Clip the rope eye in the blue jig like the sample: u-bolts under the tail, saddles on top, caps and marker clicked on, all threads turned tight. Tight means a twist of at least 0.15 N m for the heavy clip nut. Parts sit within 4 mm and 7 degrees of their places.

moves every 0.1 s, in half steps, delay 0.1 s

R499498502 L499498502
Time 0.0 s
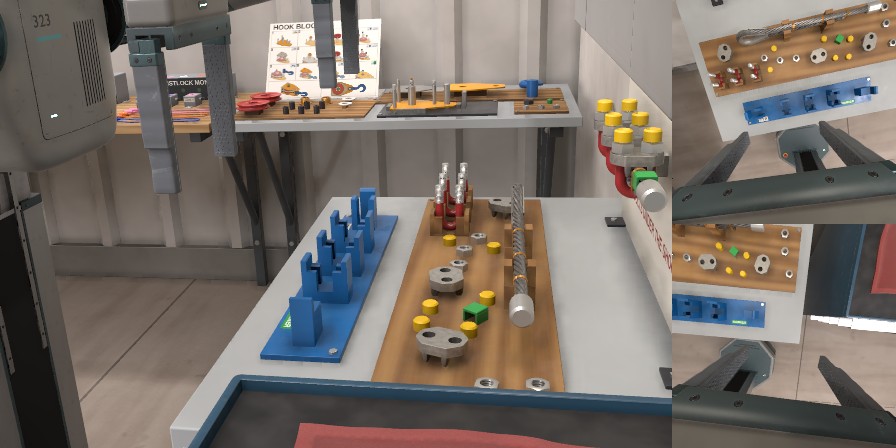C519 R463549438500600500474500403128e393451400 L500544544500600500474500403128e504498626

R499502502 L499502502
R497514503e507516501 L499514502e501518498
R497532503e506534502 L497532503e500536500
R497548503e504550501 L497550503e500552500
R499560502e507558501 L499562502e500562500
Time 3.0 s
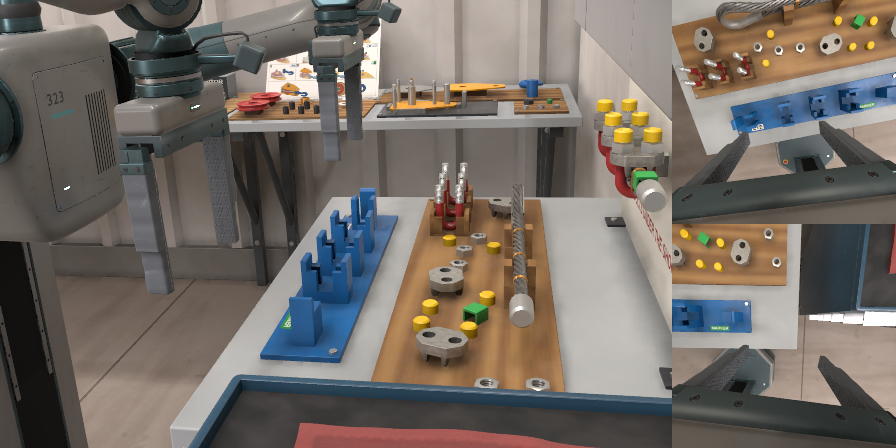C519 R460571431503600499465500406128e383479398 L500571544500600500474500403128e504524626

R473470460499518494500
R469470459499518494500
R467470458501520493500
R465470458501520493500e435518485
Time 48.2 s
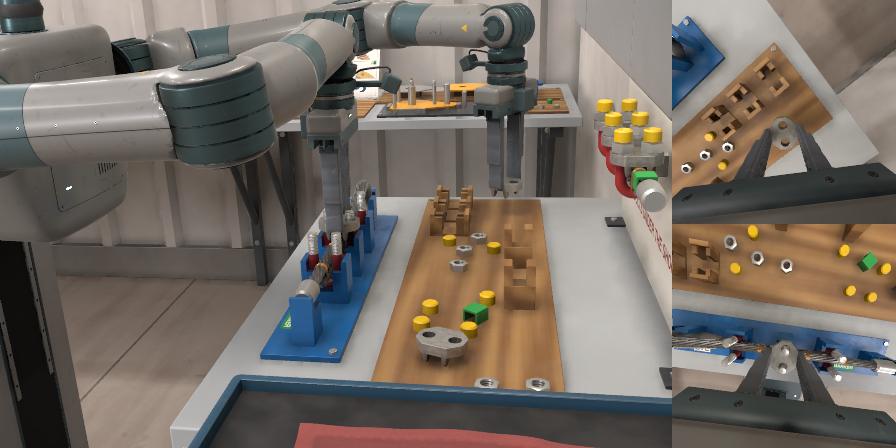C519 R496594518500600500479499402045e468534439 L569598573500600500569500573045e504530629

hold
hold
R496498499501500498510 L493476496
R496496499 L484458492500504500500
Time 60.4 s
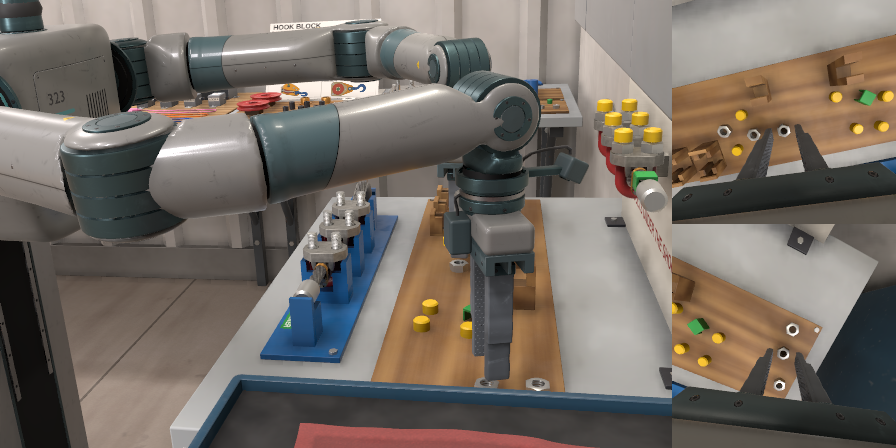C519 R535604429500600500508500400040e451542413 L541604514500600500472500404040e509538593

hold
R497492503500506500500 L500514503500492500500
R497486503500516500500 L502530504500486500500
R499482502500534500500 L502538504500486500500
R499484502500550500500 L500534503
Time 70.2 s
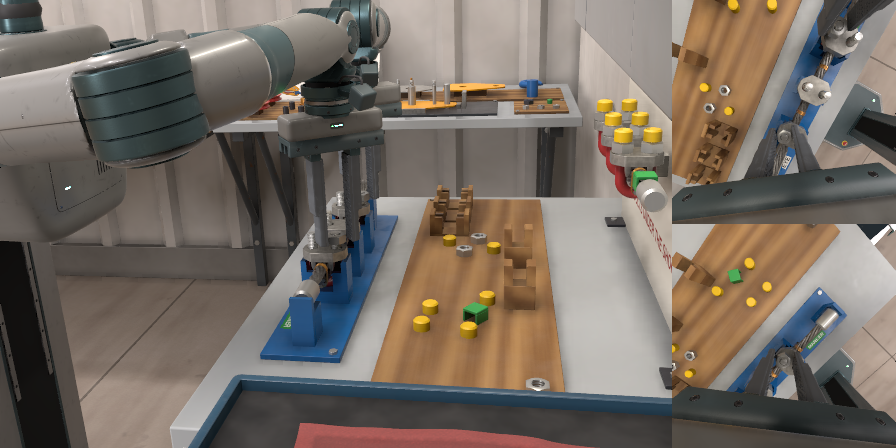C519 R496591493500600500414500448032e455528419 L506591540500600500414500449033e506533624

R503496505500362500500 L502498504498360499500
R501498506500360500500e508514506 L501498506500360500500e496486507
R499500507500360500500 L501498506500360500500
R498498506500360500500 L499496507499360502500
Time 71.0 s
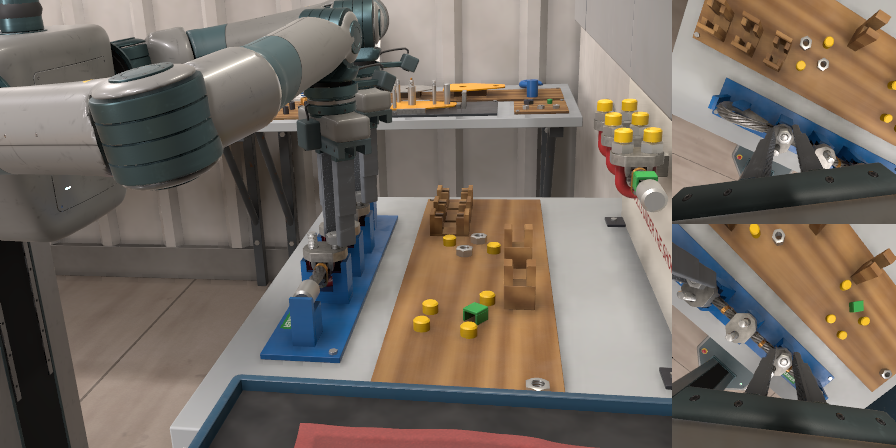C519 R496590495500600500559500419032e457533421 L506591542500600500559500419032e505527626

R496498502500458500468 L496498502498458499468
R498500499500530500500 L498498499500530500500
R501500496500588500500e497488497 L500500497500588500500
R501500493500624500500 L501500496500624500500
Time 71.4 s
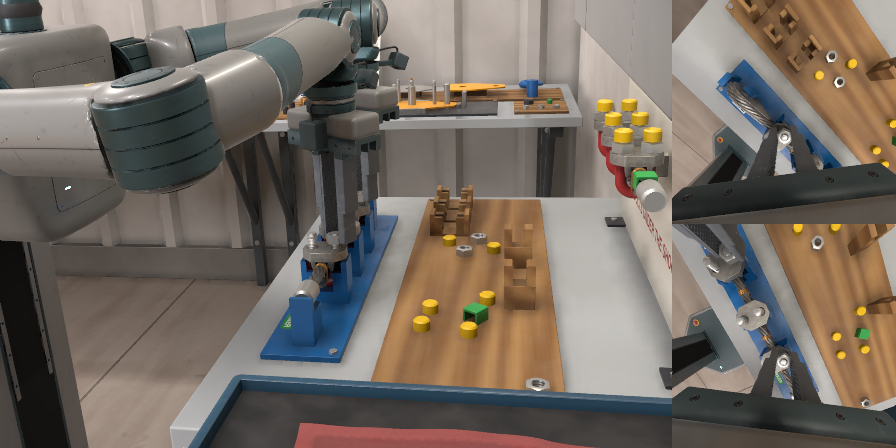C519 R496590495500600500558500419023e457533421 L506591542500600500558500419023e505527626

R501500493500638500500 L499500494500638500500
R498500493498640499500 L498500493501640498500e504512488
R498500493498642499500 L498500493501640498500
R495500493498642499500 L497500495501640498500
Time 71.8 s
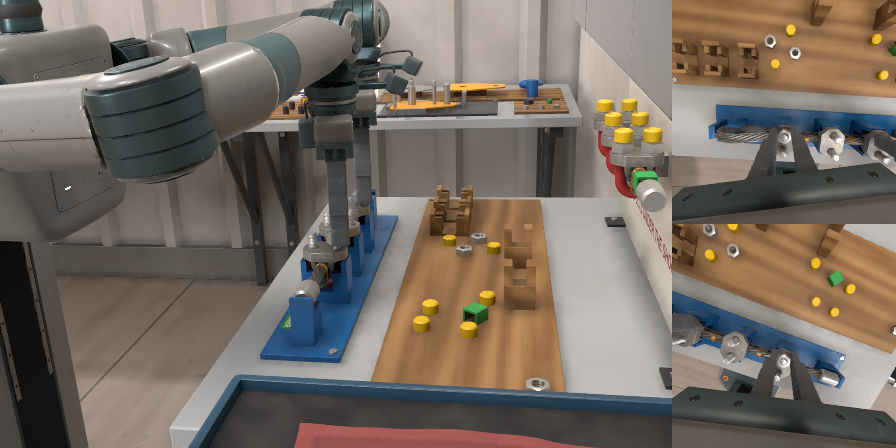C519 R497590494500600500480500402023e456530420 L506591541500600500480500402023e505530625

R495500493500642500500e495488496 L497500495500642500500
R494500495500640500500e494482495 L494500495500642500500
R493500496500632500500 L494500495500634500500
R494498498500594500500 L494498498501594498500
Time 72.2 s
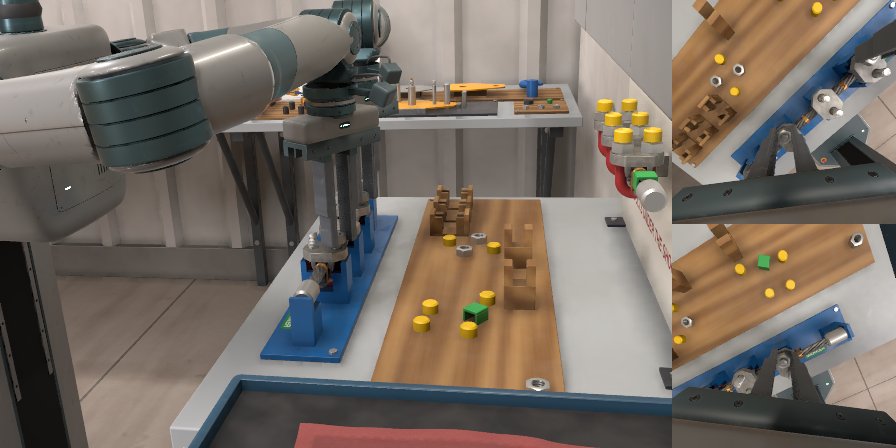C519 R496591493500600500414500449023e455527419 L506591540500600500414500449023e506532624

R496498499500542500510 L496498499500542500510
R499498502500470500509 L500498500498470499509
R500498503500412500500 L502498501498412499500e499492502
R503498505500376500500 L502498504500376500500
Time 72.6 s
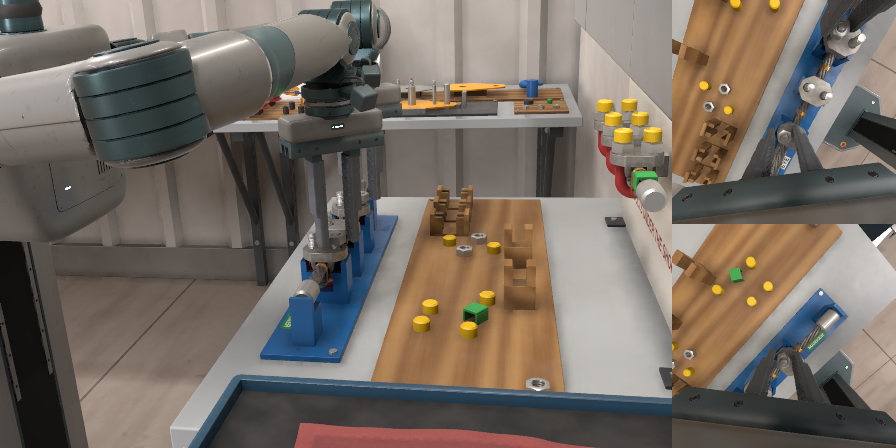C519 R496591493500600500415500448032e455528419 L506591540500600500414500448032e506533624

R503498505500364500500 L502498504500362500500
R501500506500360500500 L501500506500360500500e497486503
R499500507500360500500 L501498506500360500500
R499498507500360500500 L499498507500360500500
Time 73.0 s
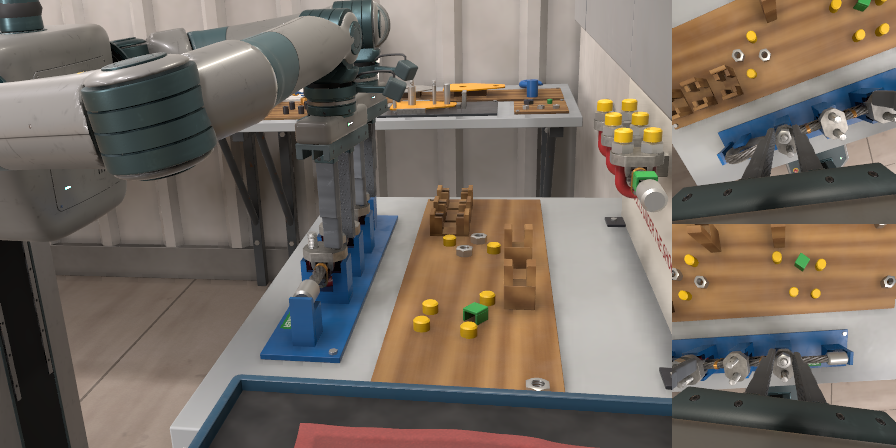C519 R497591494500600500480500402032e456531420 L506591540500600500480500402032e505530625

R496498507500360500500e506510508 L496498507499360502500
R495498506500358500500 L496498507498358499500e496486505
R495498506500366500500 L495498506498366499500e495482509
R496498505500406500500 L495498503500406500500
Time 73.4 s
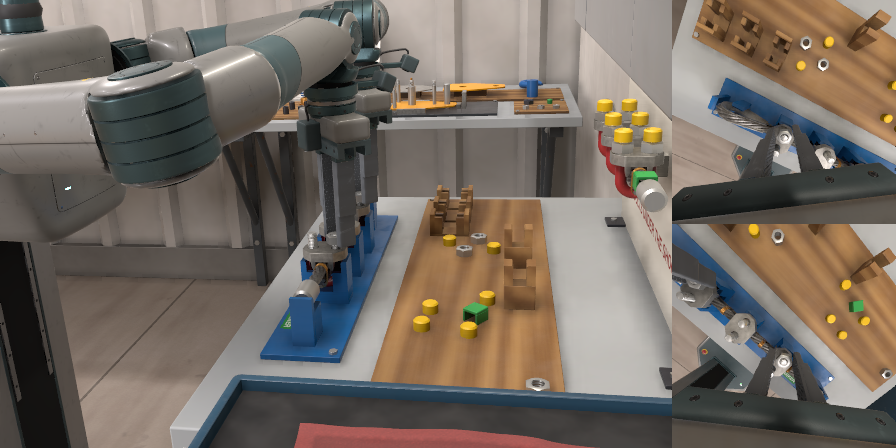C519 R496591495500600500558500419032e457532421 L506591542501600500559500419032e505527626

R496498502500458500468 L496498502499458502468
R498498499500530500500 L498498499500530500500
R501498496500588500500 L501498496500588500500
R501498493498624499500 L499498494500624500500
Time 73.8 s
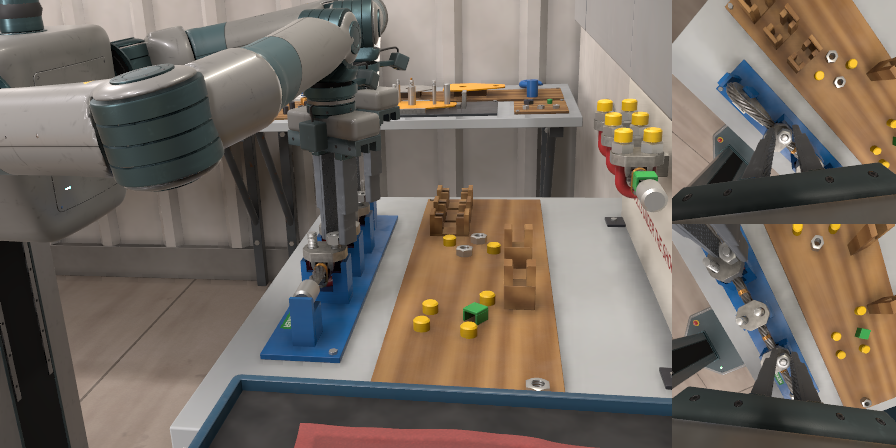C519 R496591495500600500558500418023e457533421 L506591542500600500558500418032e505527626

R501498493498638499500 L499500494500636500500e505518491
R498498493500640500500 L498500493500640500500
R498498493500640500500e495486496 L498500493501642498500
R495498493500640500500 L495500493501642498500
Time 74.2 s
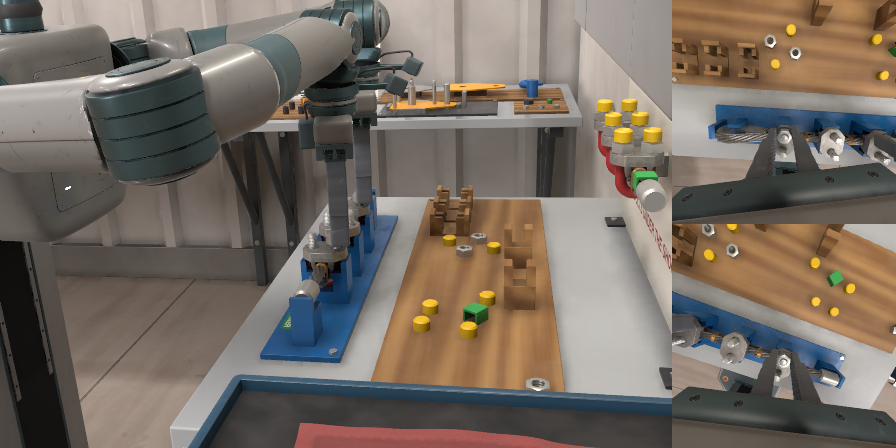C519 R497591494500600500480500402023e456531420 L506591540500600500480500402026e505530625

R494498495500640500500 L494500495500640500500
R494498495500642500500 L494500495500640500500e504514493
R493498496500634500500 L493500496500632500500e502508494
R494498498500594500500 L494500498500594500500e502508494
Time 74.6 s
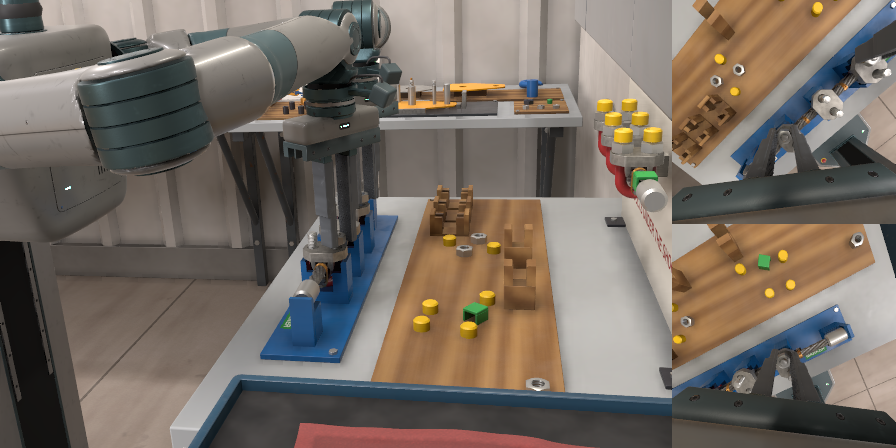C519 R496591493500600500419500441023e456529419 L506591540500600500420500441026e506532624

R496498499500542500510 L496498499500542500510
R499498502500470500509 L499498502500470500506
R502498504500414500500 L502498501498414499500
R503498505500376500500e506514505 L502498504498376499500
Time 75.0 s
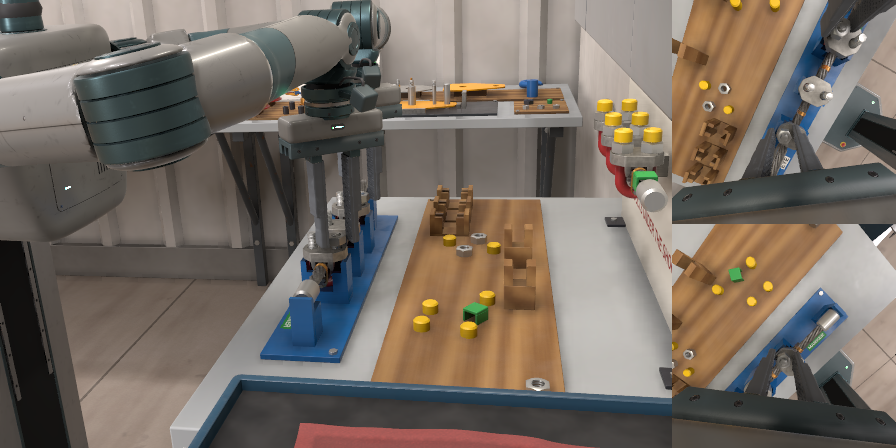C519 R496591493500600500414500448032e455528419 L506591540500600500415500448032e506533624

R503498505500362500500 L502498504500364500500
R501500506500360500500 L502498507500360500500e497486503
R499500507500360500500 L501498506500360500500
R498498506500360500500 L499498507500358500500
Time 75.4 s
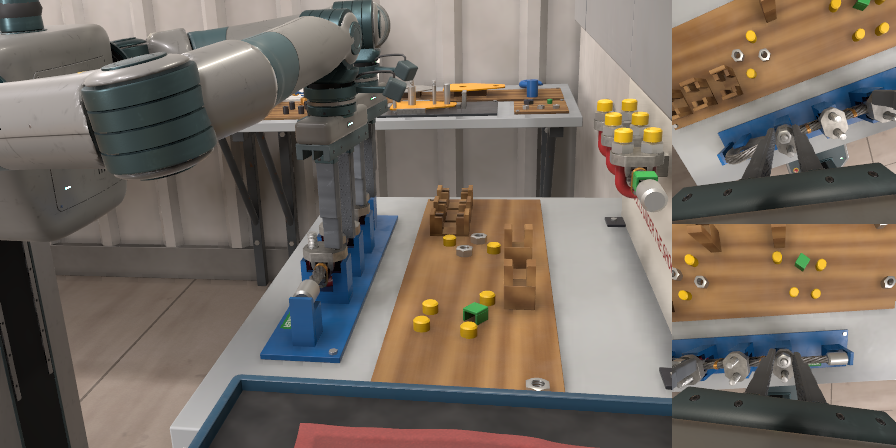C519 R497591494500600500479500402032e456531420 L506591540500600500479500402032e505530625

R496498507500358500500 L498498506499358502500e496484505
R495498506500358500500 L495498506499358502500
R495498506500366500500e506512508 L495498506500368500500
R496498505500406500500e505506507 L495498503500406500500
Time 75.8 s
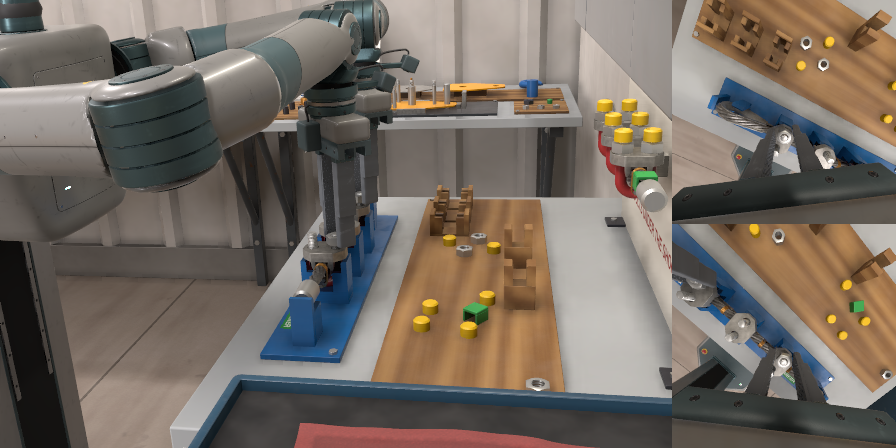C519 R496591495500600500559500419032e457534420 L506591542500600500559500419032e505527626

R496498502500458500468 L497498500500458500468
R498500499500530500500 L498498499500530500500
R501498496500588500500 L500498497500588500500
R501498493500624500500 L499498494498624499500e504516493
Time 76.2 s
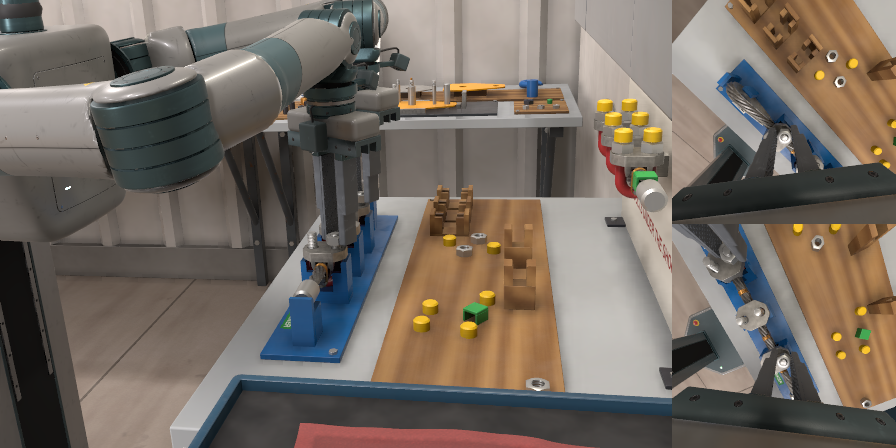C519 R496591495500600500558500419023e457533421 L506591542500600500558500418026e505528626

R501498493498638499500e497486497 L499498494498638499500
R498498493498640499500 L498498493501640498500
R496498492500642500500 L498500493501640498500
R495498493500642500500 L497500495500640500500
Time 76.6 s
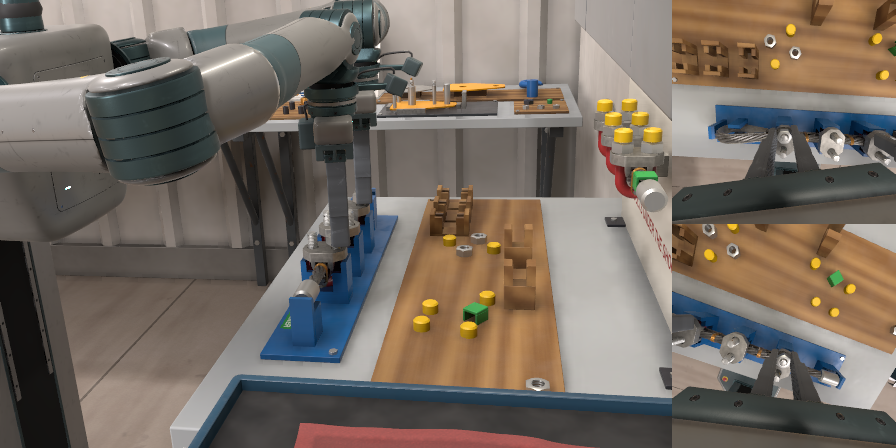C519 R497591494500600500480500402023e456531420 L506591540500600500480500402026e505530625

R494498495500642500500e495486496 L495500493500642500500e504516493
R493498496500640500500e495482496 L494500495500642500500e502512494
R493498496500632500500e494484495 L493498496500634500500
R494498498500594500500 L494498498500594500500
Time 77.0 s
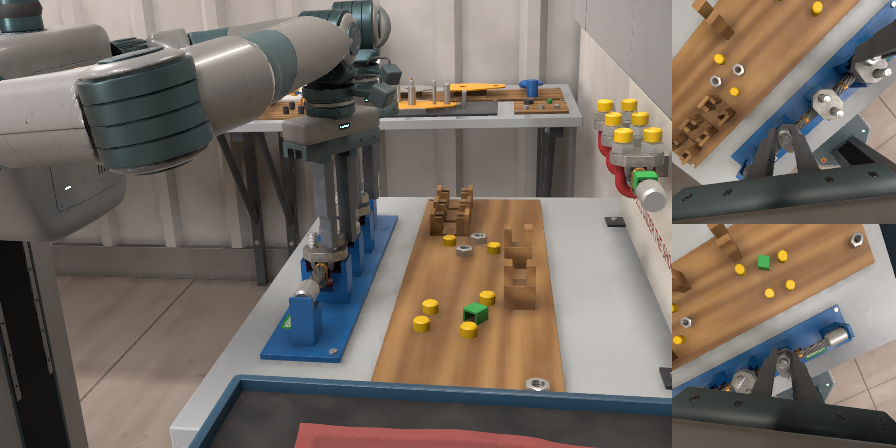C519 R496591493500600499414500449023e455528419 L506591540500600500414500449026e506532624

R496498499502550501500
L497498500498516499500
hold
hold
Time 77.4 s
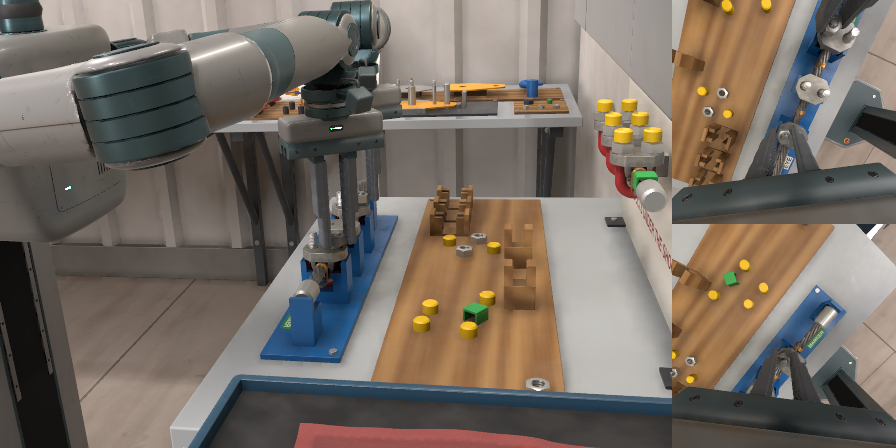C519 R496591493500600500405500469023e455528419 L505591540500600500405500469026e506533624

R499498502500500500500
R499498502500476500510 L500498500500482500510
R500498503500430500509 L500498500500448500506
R502498504500390500500 L502498501500418500500
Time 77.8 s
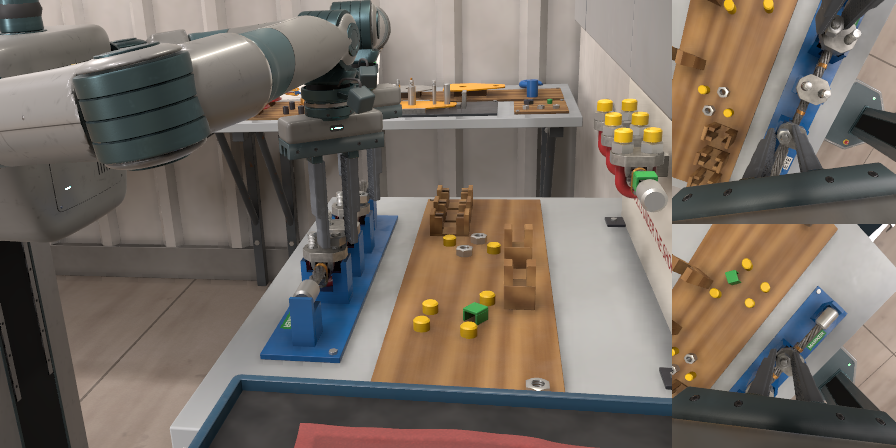C519 R496591493500600500410500456032e455528419 L506591540500600500409500459033e506533624

R503500505500368500500 L500498503500400500500
R501498506500362500500e506516505 L502498504500396500500
R501498506500360500500 L501500506500394500500
R499498507500358500500 L501500506500394500500e497486503
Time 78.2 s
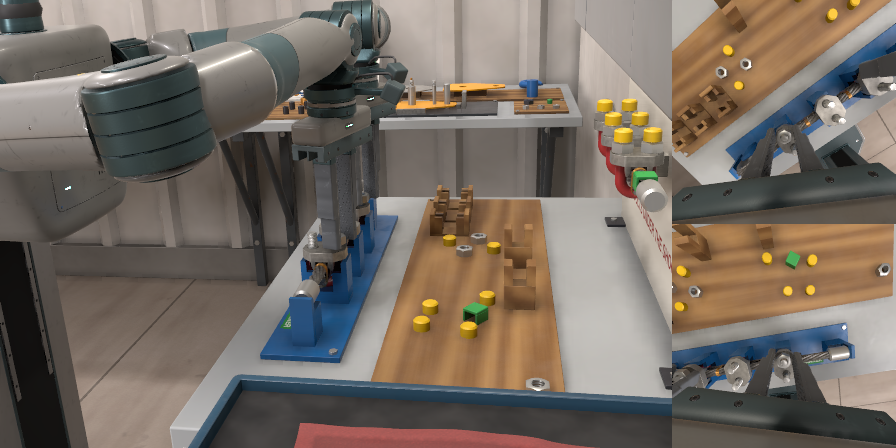C519 R497591494500600500469500405032e456531420 L506591540500600500448500414032e506532624

R499498507500358500500 L499498504500394500500
R496500507500358500500 L499496504500396500500
R495500506500360500500e506510508 L497498503500396500500
R493498505500384500500 L497498503500414500500
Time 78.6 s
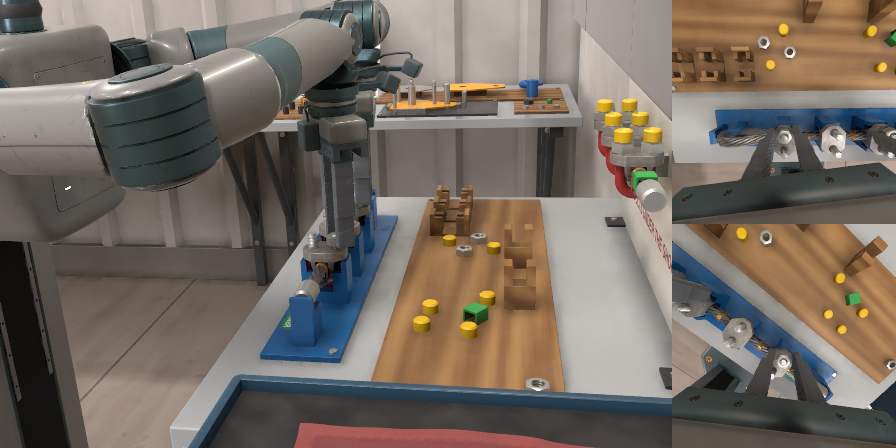C519 R497591495500600500541500409032e457533420 L506591541500600500500500400032e505530625

R495496503500430500500 L497498503500446500500
R497498500500494500468 L499498502500496500468
R500498497498562499500 L498498499500546500500
R501500496498608499500 L498500496500582500500
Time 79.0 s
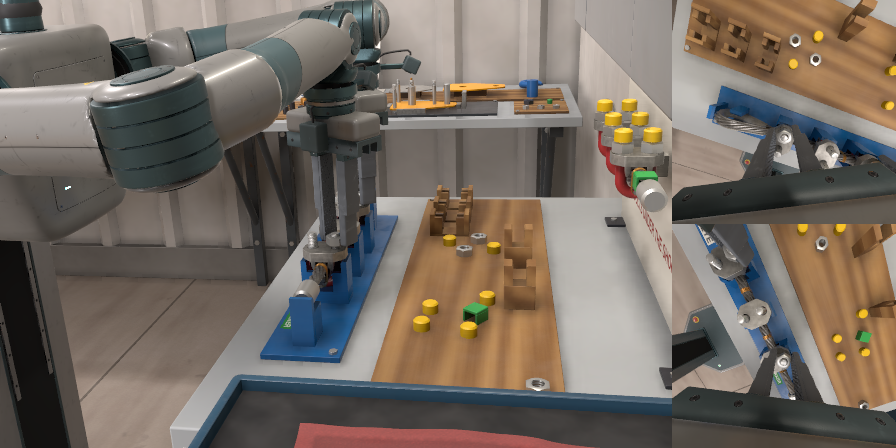C519 R496591495500600500569500428023e457533421 L506591541500600500526500403023e505529626

R501500493498632499500 L497500495500600500500
R501500493500640500500e495488496 L497500495500604500500e504510493
R498500493500642500500 L495500496500606500500
R496500492500642500500 L495500496500606500500
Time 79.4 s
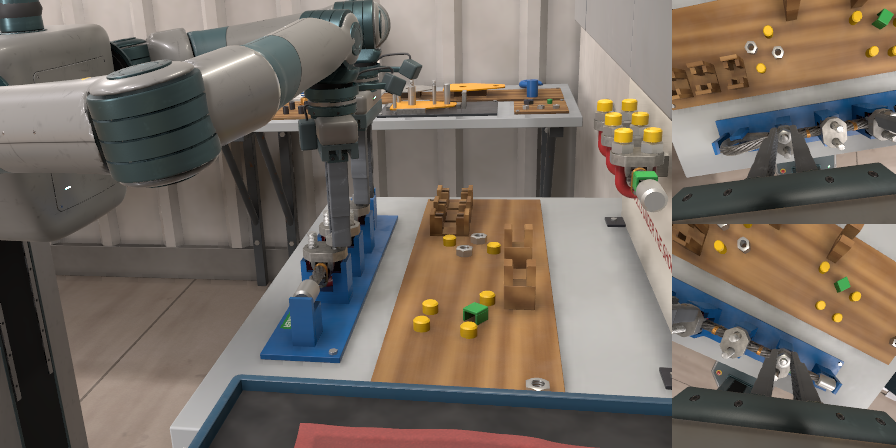C519 R497591494500600500490500401023e457531420 L506591540500600500462500407023e506531625

R495500493498640499500 L495500496500606500500
R494500495500640500500 L494500498500606500500
R493500496500640500500e495486496 L494500498500606500500e501506496
R493500496500616500500 L494500498500586500500
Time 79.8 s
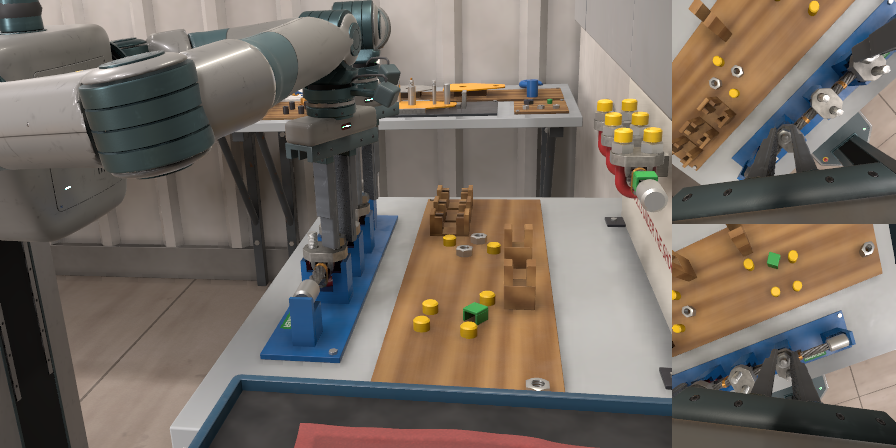C519 R496591493500600500419500441023e455529419 L506591540500600500415500448023e506533624

R494500498500572500500 L496500499500552500500
R497500500500506500510 L497498500500498500510
R500500503500440500509 L500498503500436500509
R502498504500390500500 L502498504500390500500
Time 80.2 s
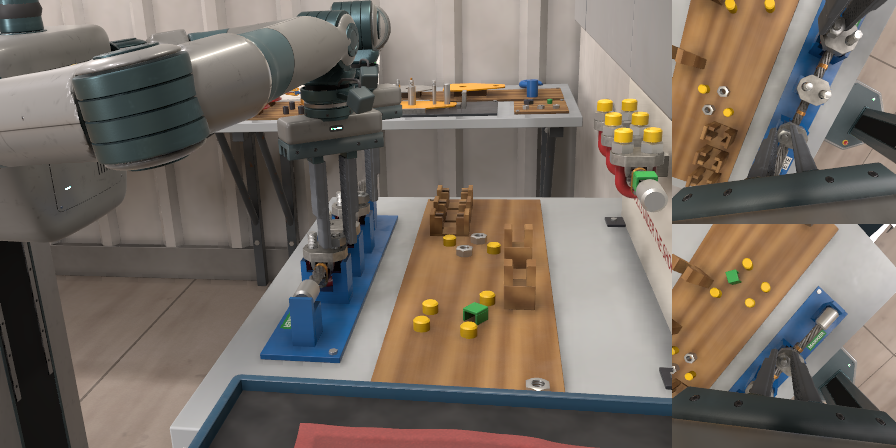C519 R496591493500600500410500456032e455528419 L506591540500600500410500456023e506532624

R503496505500368500500 L502500504500368500500
R503498505500360500500e506514505 L501500506500362500500
R501498506499360502500 L501498506500360500500
R499498507500360500500 L499496507500358500500e496484507
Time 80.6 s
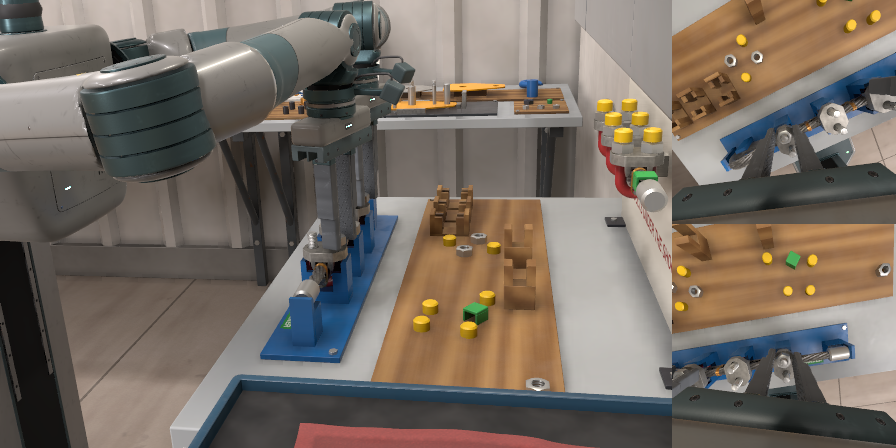C519 R497591494500600500469500405032e456531420 L506591540500600500469500405032e506531625

R496498507500360500500 L498498506500358500500
R496498507500358500500 L498498506500358500500
R495498506500358500500 L496498505500360500500
R496498505500384500500 L496498505500384500500e497488503
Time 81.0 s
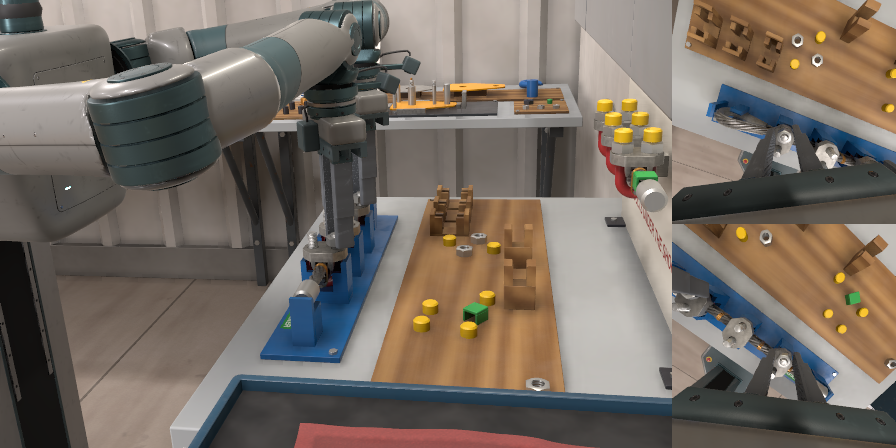C519 R496591495500600500550500414032e457533420 L506591541500600500551500414032e505529626

R496498502500430500500 L495498503498430499500
R497500500498494499468 L497498500498494499468
R498500499498562499500e498490499 L500498497500562500500
R501500496500608500500 L501498496500610500500
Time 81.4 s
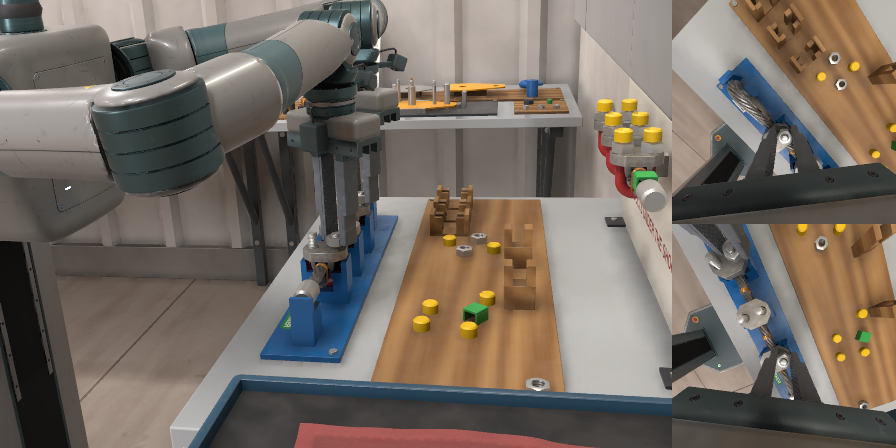C519 R496591495500600500565500424023e457534421 L506591542500600500565500424026e505528627

R501500493500632500500 L499498494500632500500
R499500494500640500500 L498498493500640500500e504514488
R498500493500642500500 L498498493501640498500
R497500495500642500500 L495498493501642498500
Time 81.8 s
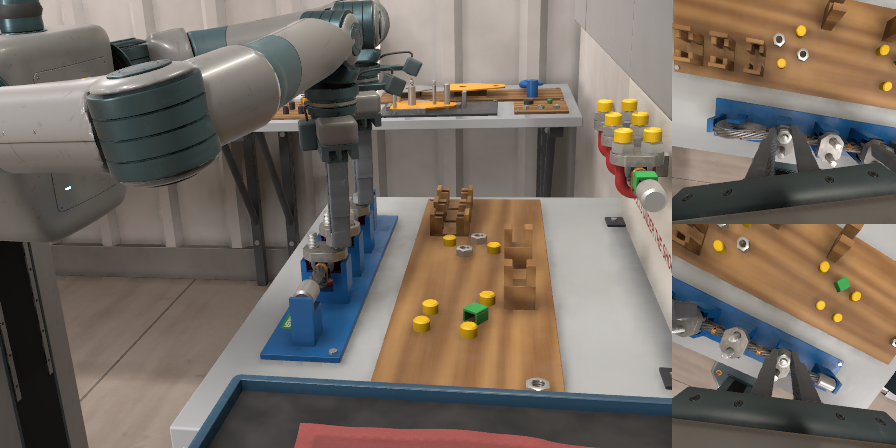C519 R497591494500600499490499401023e457531420 L506591541500600500490500401026e505530625

R495500493501640498500e495490496 L495498493500640500500
R494500495501640498500e494484495 L494498495500640500500
R493500496501640498500 L493498496500640500500
R494500498500616500500 L494498498500616500500
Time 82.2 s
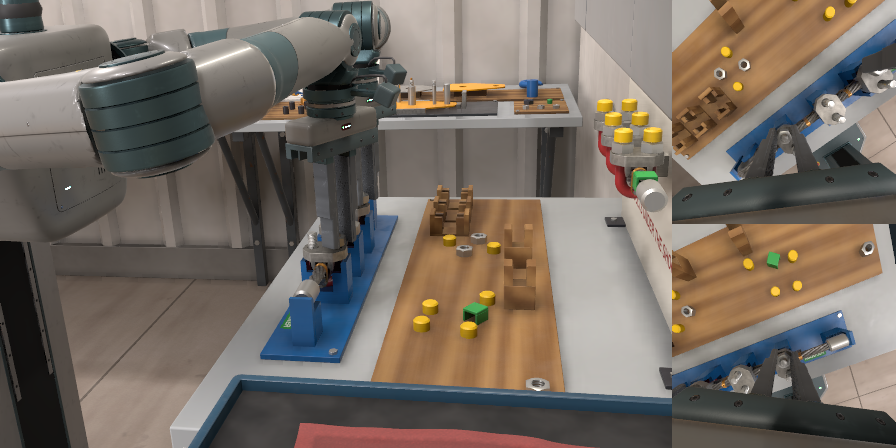C519 R496591493500600500419500441023e455529419 L506591540500600500420500441026e506533624

R496500499500572500500 L496498499500572500500
R497500500500506500510 L497498500500506500510e500498500
R500500503500440500509 L502498501500440500506e499488502
R502498504500390500500 L502498504500392500500
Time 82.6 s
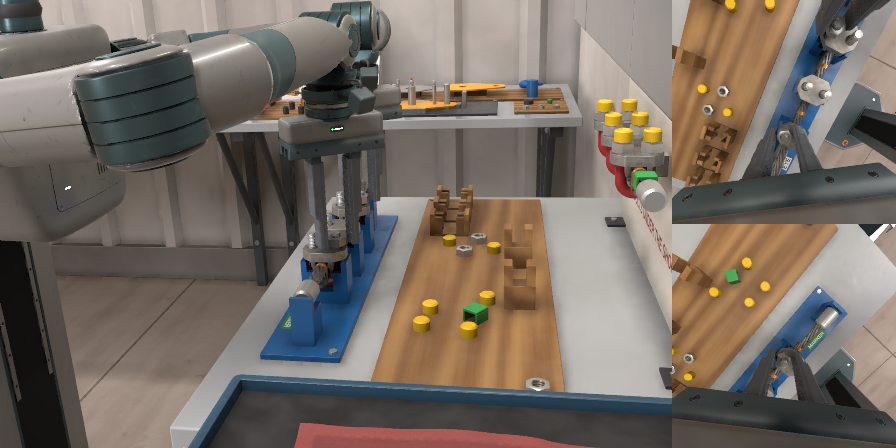C519 R496591493500600500410499456032e455528419 L506592540500600500410500456032e506533624

R503498505500368500500 L502498504500368500500
R502498504500360500500 L501500506500360500500
R501498506500360500500e505512504 L501498506500358500500
R499498507500360500500 L501498506500358500500
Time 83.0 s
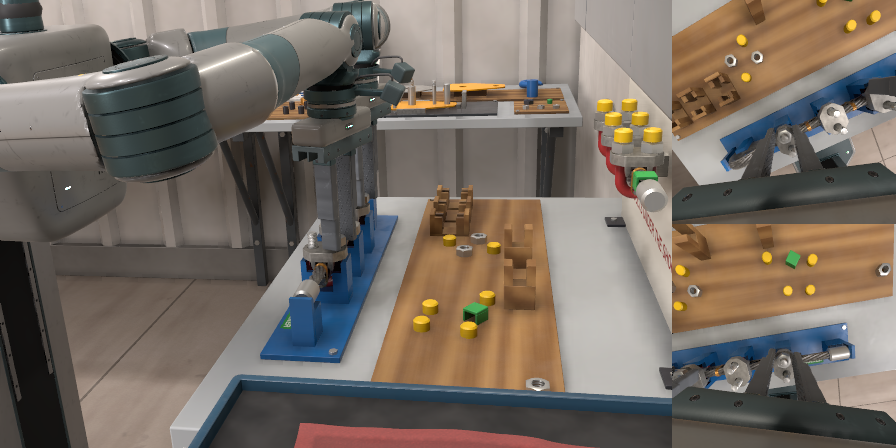C519 R497591494500600499469499405032e456531420 L506592540500600500470500405032e506531625

R499498507500360500500 L498498506500360500500e496482507
R496498507500358500500 L495498506500360500500
R495498506500358500500 L495498506500360500500
R493498505500384500500 L496498505500384500500
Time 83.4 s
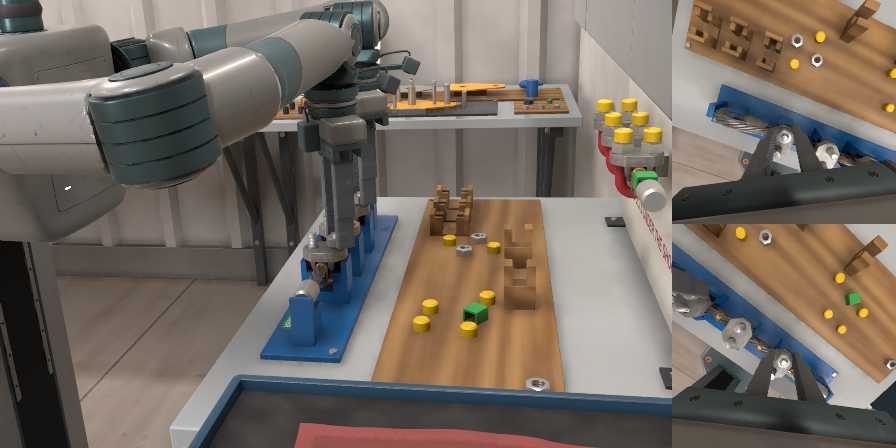C519 R496591495500600500550500414032e457533421 L506592541500600500550500414032e505528626

R496498502500430500500 L497498503498428499500
R497498500500494500468 L497498500498494499468
R500500497500562500500 L500498497500562500500
R501500496500610500500e498488499 L499498494500610500500e504514493
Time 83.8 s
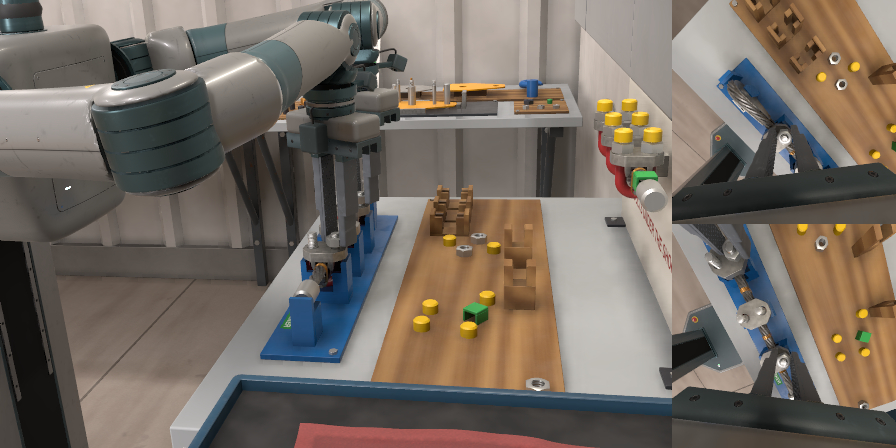C519 R496591495500600500565500424023e457534421 L506591542501600500565500424026e505528626

R501500493500632500500 L499498494500632500500
R499500494500638500500 L498498493500640500500
R498500493500640500500 L498498493500640500500e504512493
R497500495500642500500 L495498493500642500500
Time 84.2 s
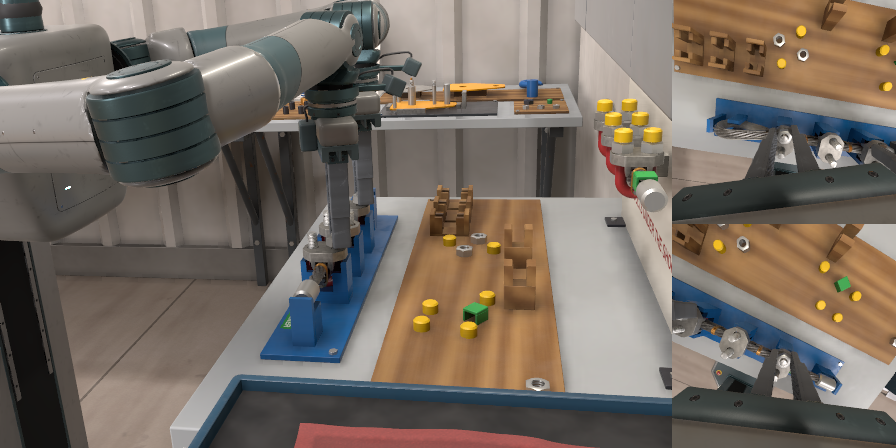C519 R497591494500600500501500400023e457532420 L506592541500600500500500400026e505530626

R495500493500642500500 L495498493500640500500
R494500495498642499500e495486496 L494498495500640500500
R493500496498640499500e495486496 L493498496500640500500
R493500496500616497500e494484495 L494498498500616500500
